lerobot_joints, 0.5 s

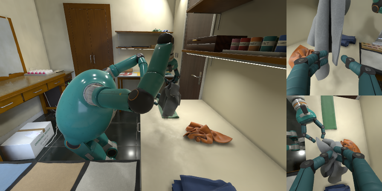R joints 102 81 -26 104 -72 104 -115, 480 -233 1159, 32 34 -89, 95 -19 27, 0, tips 0 -11 144, 12 6 146, -12 7 144. L joints 138 47 -118 123 -42 -29 -119, 446 -148 995, 26 -93 -26, -96 -27 0, 33, tips 0 26 146, 12 -25 146, -12 -24 146. Torso joints 397. Base. Camera 215 -911 1347, 15 92 -36, 99 -15 1
{"right_j1.pos": 102.5, "right_j2.pos": 80.6, "right_j3.pos": -25.6, "right_j4.pos": 104.3, "right_j5.pos": -72.3, "right_j6.pos": 103.7, "right_j7.pos": -114.7, "right_grip.pos": 0, "right_thumb_x.pos": 0.0, "right_thumb_y.pos": -10.7, "right_thumb_z.pos": 144.3, "right_index_x.pos": 11.5, "right_index_y.pos": 6.3, "right_index_z.pos": 145.8, "right_middle_x.pos": -11.5, "right_middle_y.pos": 7.3, "right_middle_z.pos": 144.2, "left_j1.pos": 138.2, "left_j2.pos": 47.3, "left_j3.pos": -118.2, "left_j4.pos": 122.6, "left_j5.pos": -42.0, "left_j6.pos": -28.8, "left_j7.pos": -119.5, "left_grip.pos": 27, "left_thumb_x.pos": 0.0, "left_thumb_y.pos": 25.9, "left_thumb_z.pos": 145.5, "left_index_x.pos": 11.5, "left_index_y.pos": -24.9, "left_index_z.pos": 146.5, "left_middle_x.pos": -11.5, "left_middle_y.pos": -24.4, "left_middle_z.pos": 146.2, "t1.pos": 397.3, "forward.pos": 0.0, "left.pos": 0.0, "turn_left.pos": 0.0}

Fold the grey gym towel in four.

{"right_j1.pos": 102.5, "right_j2.pos": 80.6, "right_j3.pos": -25.5, "right_j4.pos": 104.3, "right_j5.pos": -72.3, "right_j6.pos": 103.7, "right_j7.pos": -114.8, "right_grip.pos": 0, "right_thumb_x.pos": 0.0, "right_thumb_y.pos": 15.8, "right_thumb_z.pos": 128.2, "right_index_x.pos": 11.5, "right_index_y.pos": -13.9, "right_index_z.pos": 135.0, "right_middle_x.pos": -11.5, "right_middle_y.pos": -9.3, "right_middle_z.pos": 136.2, "left_j1.pos": 137.9, "left_j2.pos": 45.9, "left_j3.pos": -117.9, "left_j4.pos": 121.4, "left_j5.pos": -41.7, "left_j6.pos": -28.9, "left_j7.pos": -119.4, "left_grip.pos": 14, "left_thumb_x.pos": 0.0, "left_thumb_y.pos": 16.6, "left_thumb_z.pos": 145.5, "left_index_x.pos": 11.5, "left_index_y.pos": -15.9, "left_index_z.pos": 146.4, "left_middle_x.pos": -11.5, "left_middle_y.pos": -17.3, "left_middle_z.pos": 146.2, "t1.pos": 397.3, "forward.pos": 0.0, "left.pos": 0.0, "turn_left.pos": 0.0}
